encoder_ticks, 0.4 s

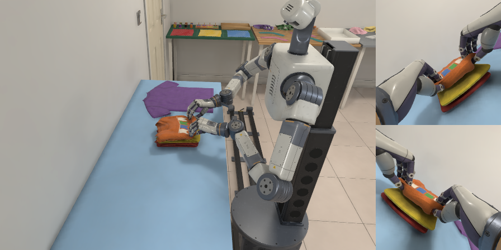R joints 25 54 -67 128 -38 -41 89, 480 -91 72, 60 34 -73, 67 30 68, 5, tips 16 38 124, 22 58 126, 4 58 125, -13 53 122, -28 54 109. L joints 17 35 -64 127 -41 -58 74, 467 32 71, 65 -22 -73, -71 18 -68, 3, tips 15 -35 126, 21 -54 127, 4 -53 127, -13 -49 122, -28 -49 109. Torso joints 654. Base. Camera 432 1107 816, 5 -83 -55, -100 -6 1
2334,2665,1283,3499,1617,1585,3058,5,16,38,124,22,58,126,4,58,125,-13,53,122,-28,54,109,2238,2448,1321,3497,1585,1386,2885,3,15,-35,126,21,-54,127,4,-53,127,-13,-49,122,-28,-49,109,654,0,0,2048

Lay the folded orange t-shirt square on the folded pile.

2301,2660,1289,3491,1561,1591,3083,0,17,51,119,21,47,122,4,53,123,-12,52,121,-28,54,110,2212,2443,1316,3486,1533,1391,2906,0,17,-58,118,20,-43,122,5,-44,123,-13,-47,121,-27,-49,109,653,0,0,2048
